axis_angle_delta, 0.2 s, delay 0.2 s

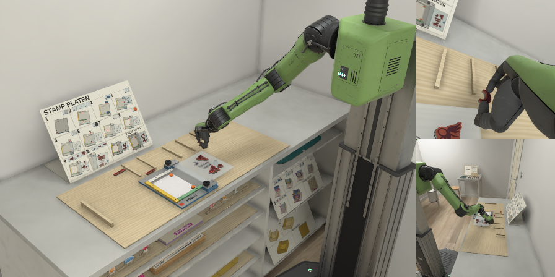R 281 -565 55, 1 -12 -99, -21 -97 12, 11, tips 18 29 106, 18 64 108, 6 45 63, -10 43 56. Base. Camera 1287 873 1067, -51 -71 -49, -81 58 2

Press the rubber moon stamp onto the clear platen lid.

position: 3.2 5.0 0.0; rotation: 0.39 0.01 -0.92 12.1; gripper: 0.0; thumb: -0.1 0.4 -0.2; index: 0.1 -0.6 -0.2; middle: 0.0 0.0 0.0; ring: -0.1 0.1 -0.1
base: 0.0 0.0 0.0
